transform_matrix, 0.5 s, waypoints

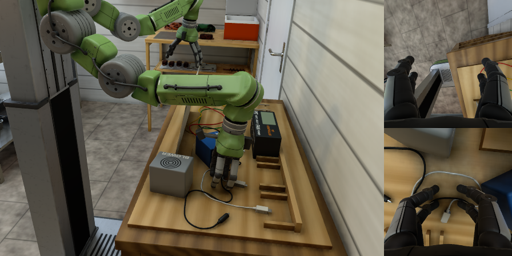R 510 -257 29, -15 -2 -99, -14 99 0, 33, tips 18 -24 147, 18 25 146, -18 28 146, -18 -27 146. L 299 443 167, -14 14 -98, 95 -25 -17, 126, tips 18 74 147, 18 -74 147, -18 -74 147, -18 74 147. Base. Camera 515 -992 535, -10 89 -44, 99 13 3
right matrix: -0.980 -0.135 -0.146 0.510 -0.135 0.991 -0.016 -0.257 0.147 0.004 -0.989 0.029; gripper: 0.033; thumb: 0.018 -0.024 0.147; index: 0.018 0.025 0.146; middle: -0.018 0.028 0.146; ring: -0.018 -0.027 0.146
left matrix: 0.268 0.954 -0.135 0.299 0.959 -0.250 0.136 0.443 0.095 -0.166 -0.982 0.167; gripper: 0.126; thumb: 0.018 0.074 0.147; index: 0.018 -0.074 0.147; middle: -0.018 -0.074 0.147; ring: -0.018 0.074 0.147
base: 0.000 0.000 0.000

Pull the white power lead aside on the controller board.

right matrix: -0.979 -0.136 -0.150 0.512 -0.135 0.991 -0.016 -0.257 0.151 0.004 -0.989 0.038; middle: -0.018 0.031 0.147; ring: -0.018 -0.033 0.147
left matrix: 0.268 0.954 -0.135 0.300 0.959 -0.250 0.136 0.443 0.096 -0.166 -0.981 0.167
